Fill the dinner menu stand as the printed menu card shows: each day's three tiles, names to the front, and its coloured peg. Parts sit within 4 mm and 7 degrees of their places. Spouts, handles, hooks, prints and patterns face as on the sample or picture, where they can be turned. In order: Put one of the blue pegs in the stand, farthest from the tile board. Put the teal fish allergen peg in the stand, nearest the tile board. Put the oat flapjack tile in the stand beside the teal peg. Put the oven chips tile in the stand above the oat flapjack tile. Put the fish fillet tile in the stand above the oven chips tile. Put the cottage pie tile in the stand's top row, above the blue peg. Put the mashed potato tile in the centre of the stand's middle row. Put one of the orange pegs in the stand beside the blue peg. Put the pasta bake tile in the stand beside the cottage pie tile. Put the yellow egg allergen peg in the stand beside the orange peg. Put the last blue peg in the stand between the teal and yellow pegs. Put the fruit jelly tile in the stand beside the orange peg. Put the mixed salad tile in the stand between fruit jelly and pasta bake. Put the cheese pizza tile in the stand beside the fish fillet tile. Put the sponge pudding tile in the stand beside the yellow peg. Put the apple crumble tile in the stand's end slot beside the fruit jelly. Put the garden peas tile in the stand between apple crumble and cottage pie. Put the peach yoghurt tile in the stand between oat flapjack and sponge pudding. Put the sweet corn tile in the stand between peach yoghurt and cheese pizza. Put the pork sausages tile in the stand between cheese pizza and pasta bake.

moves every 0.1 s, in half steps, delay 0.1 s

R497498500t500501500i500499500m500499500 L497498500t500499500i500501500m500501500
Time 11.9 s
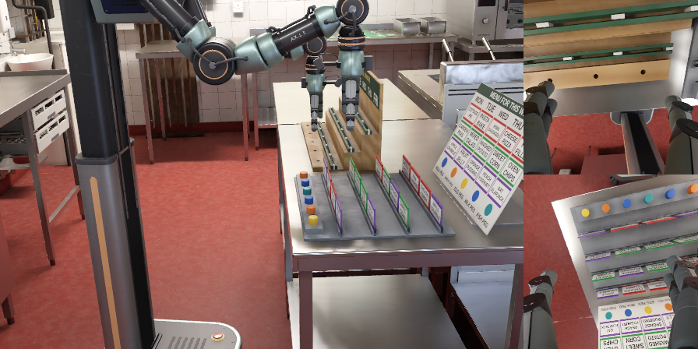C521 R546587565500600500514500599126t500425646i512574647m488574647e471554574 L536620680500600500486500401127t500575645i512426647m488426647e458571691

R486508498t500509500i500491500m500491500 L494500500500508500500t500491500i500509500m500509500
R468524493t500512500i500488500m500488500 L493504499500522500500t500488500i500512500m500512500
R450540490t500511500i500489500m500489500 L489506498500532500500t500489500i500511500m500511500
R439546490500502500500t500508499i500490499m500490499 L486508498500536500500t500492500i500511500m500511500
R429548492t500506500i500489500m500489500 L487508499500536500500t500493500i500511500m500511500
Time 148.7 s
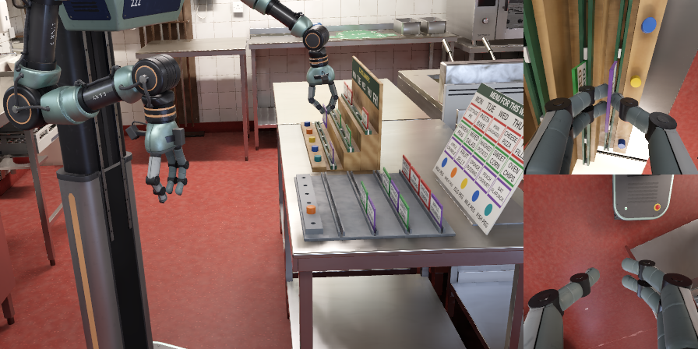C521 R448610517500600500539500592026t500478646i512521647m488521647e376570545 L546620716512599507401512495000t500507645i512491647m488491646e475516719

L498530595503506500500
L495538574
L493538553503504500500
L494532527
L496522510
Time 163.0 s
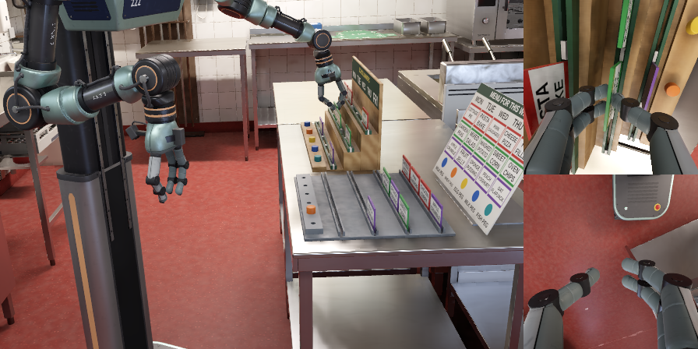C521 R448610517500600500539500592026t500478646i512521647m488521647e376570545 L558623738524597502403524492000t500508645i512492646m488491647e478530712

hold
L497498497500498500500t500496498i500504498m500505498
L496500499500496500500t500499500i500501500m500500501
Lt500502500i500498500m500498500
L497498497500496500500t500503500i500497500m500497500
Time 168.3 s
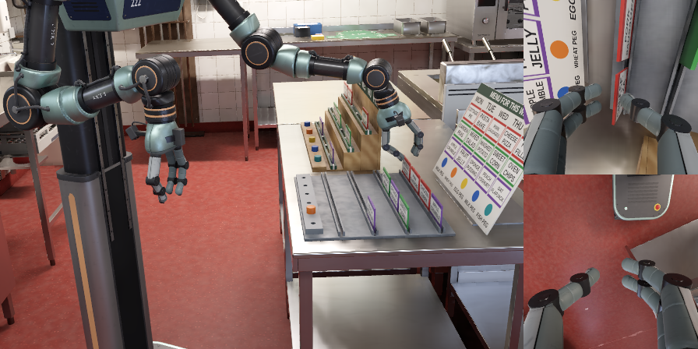C521 R448610516500600500539500592026t500478646i512521647m488521647e376570546 L594629621538593500407538499022t500520645i512481647m488481647e497558643

L497504500t500495500i500505500m500505500
L497518500
L499524499i500505500m500506500
L499524499t500495500i500505500m500506500
L499518499501500499500i500505500m500506500
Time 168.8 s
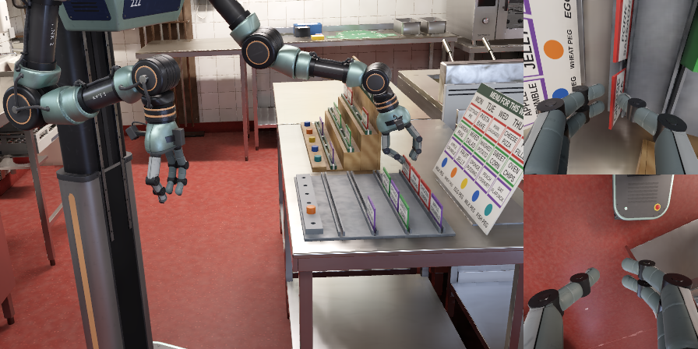C521 R448610516500600500539500592026t500478646i512521647m488521647e376570546 L594632621538593500407538499013t500515645i512485647m488486647e497557642

L497510500t500496500i500505500m500506500
Lt500495500i500505500m500506500
L497496500500500500500i500505500
L497488500t500499500i500501500m500502499
L499478501t500496498i500503498m500505497
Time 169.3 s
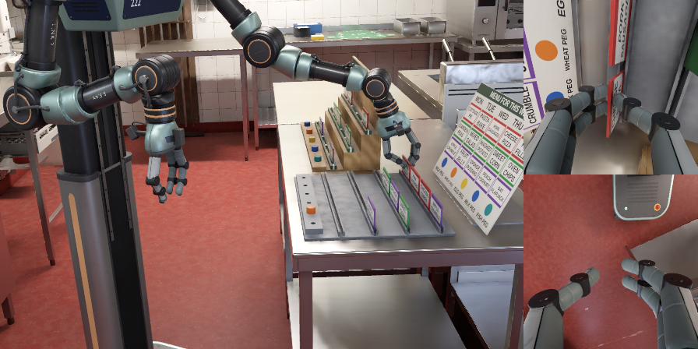C521 R448610516500600500539500592026t500478646i512521647m488521647e376570546 L594635621538593500407538500002t500511646i512491647m488492648e498557641

L497462503t500492496i500505497m500507496
L494444500497500500500t500490495i500507497m500508496
L487428496492502500500m500507497
L474412496489502501500
L459414506490502499500
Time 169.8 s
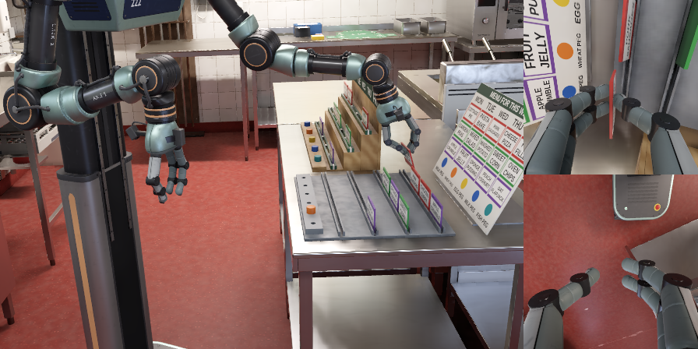C521 R448610516500600500539500592026t500478646i512521647m488521647e376570546 L592621621538593497407538499000t500510645i512493646m488494646e493561647

L443424521492502500500
L433440542492502500500
L426454558492500500500
L423466568493500502500
L423474573
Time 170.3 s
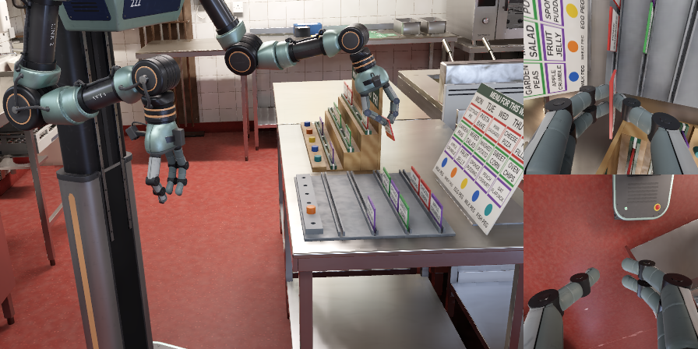C521 R448610516500600500539500592026t500478646i512521647m488521647e376570546 L578605628538592490408538497000t500510645i512493646m488494646e483564664

L422478575
L424480572500500503500
L434480564502500504500
L446478557503500503500
L465482554504500501500
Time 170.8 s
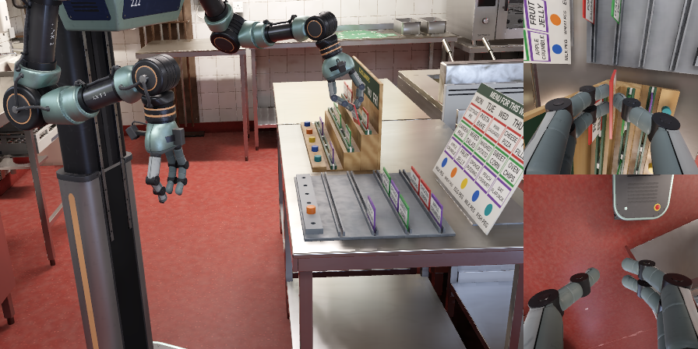C521 R448610517500600500539500592026t500478646i512521647m488521647e376570545 L558599647537592489407536497000t500510645i512493646m488494646e472551698

L487488559506498503500
L507494573507498504500
L517500591510498504500
L526506596513498504500
L536512594513498504500
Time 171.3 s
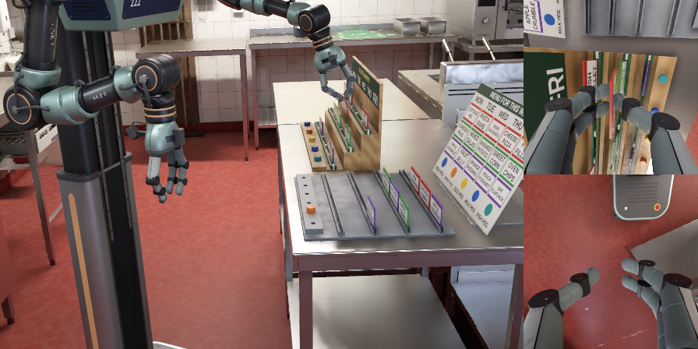C521 R448610517500600500539500592026t500478646i512521647m488521647e377570545 L556598668534594496406534498000t500510645i512493646m488494646e478516718

L541518577514498502500
L544522556513498501500
L535522529510498501500
L525516509507498501500
L514508499
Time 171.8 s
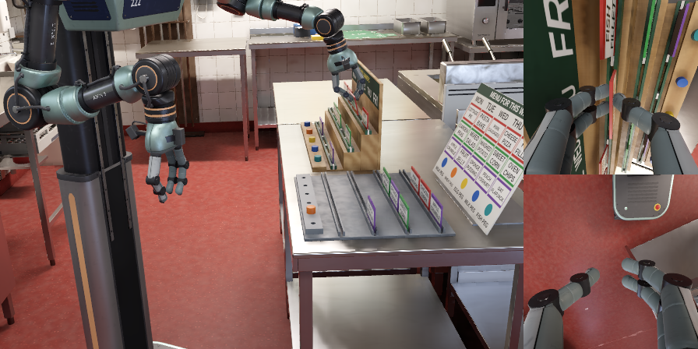C521 R448610517500600500539500592026t500478646i512521647m488521647e376570545 L567603685532595506405532500000t500510645i512493646m488494646e477533711

hold
hold
hold
Lt500490495m500506498
hold
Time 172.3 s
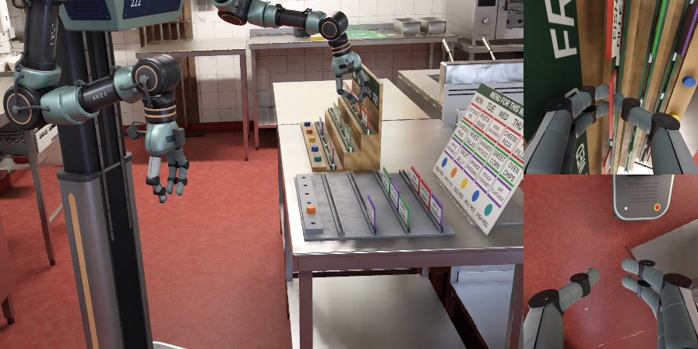C521 R448610517500600500539500592026t500478646i512521647m488521647e376570546 L568604685532595507405532500000t500510645i512493646m488494646e477535710

hold
L497496494
hold
hold
hold
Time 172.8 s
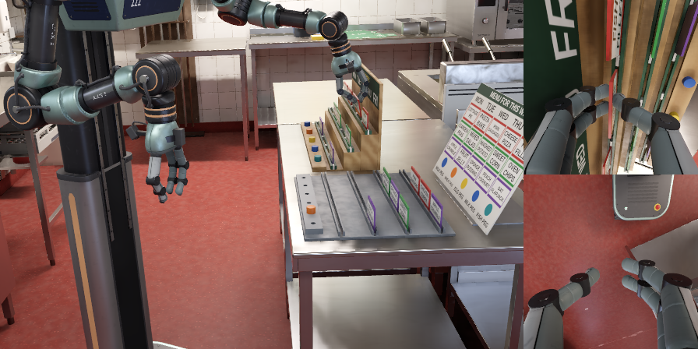C521 R448610517500600500539500592026t500478646i512521647m488521647e377570546 L568604684532595507405532500000t500509645i512493646m488493647e477535710

L497500500503504497500
L499504501504506496500
L497506500
L497504500
L498506496
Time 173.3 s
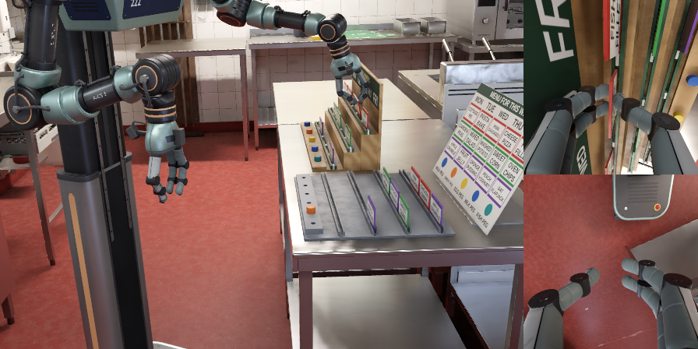C521 R448610517500600500539500592026t500478646i512521647m488521647e377570546 L569606684534594508406534503000t500509645i512493646m488493647e476535709

L500510494500500497500
L501510496497500494500
L501504501495500493500
L503502506495496490500
L503504506494492489500
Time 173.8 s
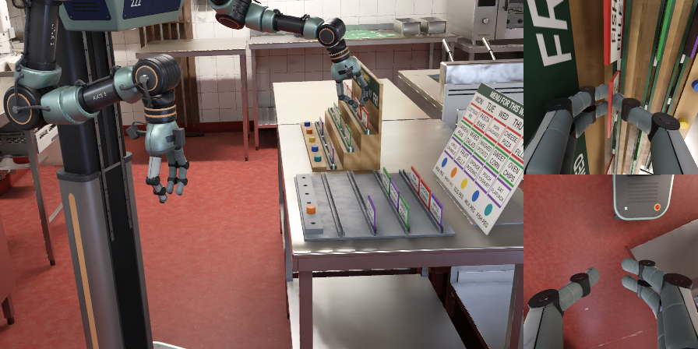C521 R448610517500600500539500592026t500478646i512521647m488521647e377570546 L570608684537593506407537502000t500509645i512492646m488493647e476537709

L504504501494488489500
L504504501495486490500
hold
L499498499500496497500t500492497i500507497m500510496
hold
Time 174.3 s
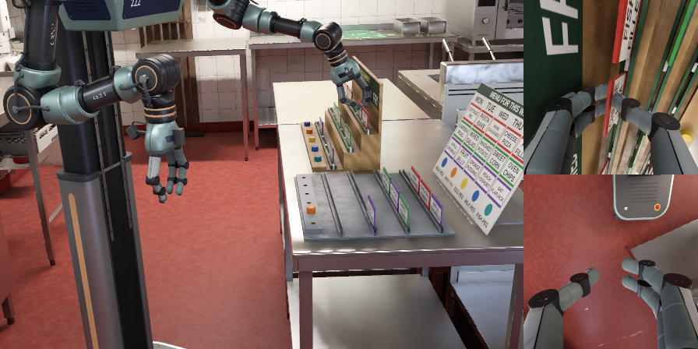C521 R448610517500600500539500592026t500478646i512521647m488521647e377570546 L571609685543590506410544492000t500509644i512492646m488491648e474537709

L499498499
Lt500493497i500505498m500508497
L499498499501498499500t500498499i500502499m500503499
L499500499501494496500t500501500i500499500m500499500
L497502500499496489500t500502500i500498500m500498500
L494502500499498483500t500503500i500497500m500497500
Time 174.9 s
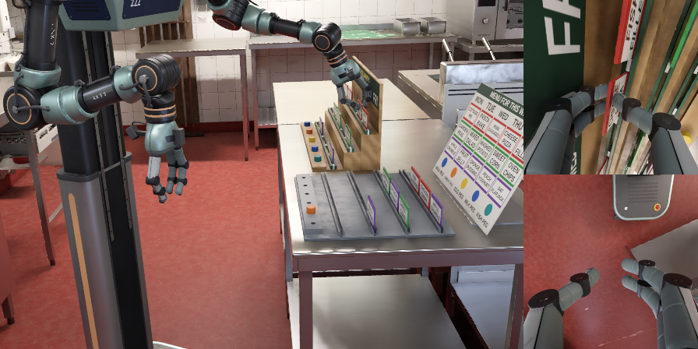C521 R448610516500600500539500592026t500478646i512521647m488521647e377570546 L571610685547588507413547490004t500510645i512491647m488489648e473538710

L494500500500502482500t500505500i500496500m500496499
L496498499502504483500t500506501i500495500m500495499
L496498499501502490500t500504501m500497499
Lt500501500
hold
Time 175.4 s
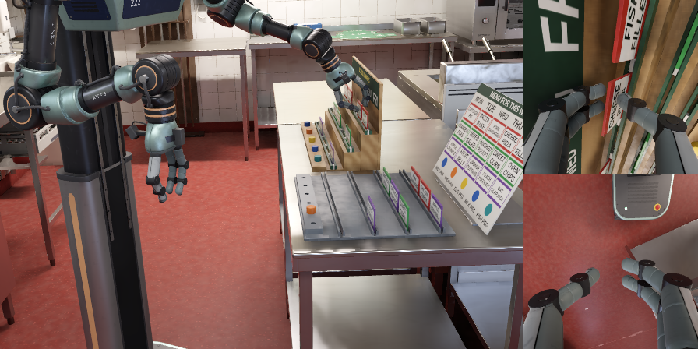C521 R448610517500600500539500592026t500478646i512521647m488521647e377570546 L571610685557582507418557491014t500516645i512486647m488485647e470536712

hold
L497492500500508500500
L497484500500514500500m500501500
L497476500500512500500
L494470500
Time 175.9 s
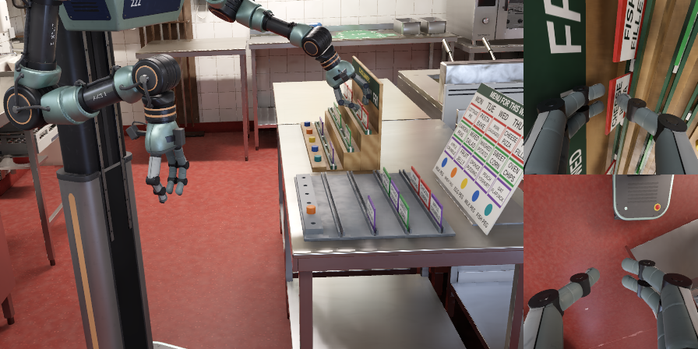C521 R448610517500600500539500592026t500478646i512521647m488521647e377570546 L571608685557582503418557497014t500516645i512485647m488485647e471530715

L490470499500500506500
L486476498499500510500
L489484498
L494492497500500503500
hold
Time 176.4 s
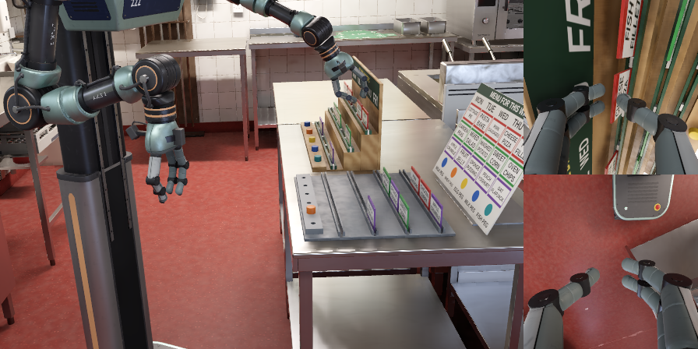C521 R448610517500600500539500592026t500478646i512521647m488521647e377570546 L569603685553585503415553497014t500516645i512485647m488486647e475520718

hold
hold
L494498486501500501500t500504501i500496500m500495500
L491498471500502503500
L486500444500502506500t500504500
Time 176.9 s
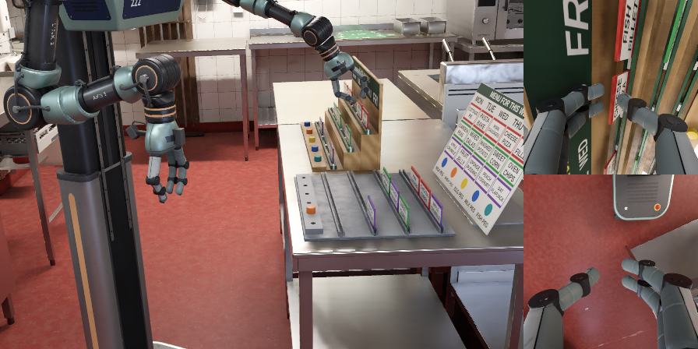C521 R448610517500600500539500592026t500478646i512521647m488521647e377570546 L568603682552586503414552497019t500518646i512483647m488483647e474523717

L482502422502504510500t500502500i500498500
L481504405501504511500
L481504396501504514500
L480506393501504514500
L483508396502504513500
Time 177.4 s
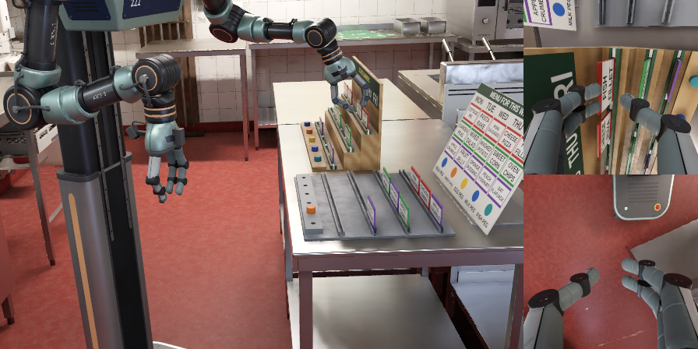C521 R448610517500600500539500592026t500478646i512521647m488521647e377570546 L564605658542591501409542501023t500520646i512481647m488481647e471552697

L488510397501504511500
L489510396499504513500
L491514397501506514500
L492518398501506514500
L493526397499504513500
